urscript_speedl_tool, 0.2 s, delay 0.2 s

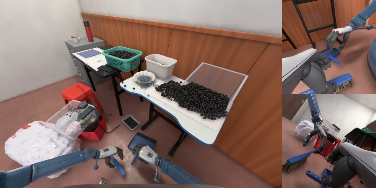R -31 1024 370, -50 82 29, -67 -58 46, 56, tips 21 29 176, 30 105 178, 6 107 178, -18 108 173, -39 114 155. L -200 1030 326, 32 92 -21, -70 8 -71, 62, tips 21 -24 176, 30 -108 178, 5 -109 178, -18 -110 173, -39 -114 155. Head 0 40. Camera 1159, 0 65 76, 100 0 0

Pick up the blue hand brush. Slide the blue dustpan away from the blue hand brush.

speedl(in_tool([-0.001, -0.002, 0.003, 0.00, 0.00, -0.02]), a=5) # right
rq_move(144) # right
set_thumb([0.000, 0.000, 0.000]) # right
set_index([0.000, 0.000, 0.000]) # right
set_middle([0.000, 0.000, 0.000]) # right
set_ring([0.000, 0.000, 0.000]) # right
set_little([0.000, 0.000, 0.000]) # right
speedl(in_tool([0.000, 0.000, 0.002, 0.00, 0.00, 0.00]), a=5) # left
rq_move(135) # left
set_thumb([0.000, 0.000, 0.000]) # left
set_index([0.000, 0.000, 0.000]) # left
set_middle([0.000, 0.000, 0.000]) # left
set_ring([0.000, 0.000, 0.000]) # left
set_little([0.000, 0.000, 0.000]) # left
set_head([0.00, 0.00])
